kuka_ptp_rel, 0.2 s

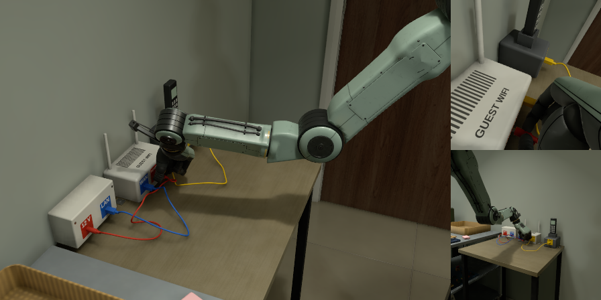R joints -16 32 64 -31 -90 112, 737 82 813, 31 16 -94, 0 -99 -17, 0, tips 22 43 129, 25 65 132, 8 54 76, -13 52 67. Torso joints 650. Base. Camera 133 1035 1608, 34 -78 -53, -92 -40 0

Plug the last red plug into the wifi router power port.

PTP_REL {A1 0.09, A2 0.41, A3 -0.74, A4 0.02, A5 0.31, A6 0.08}
GRIP(0.3)
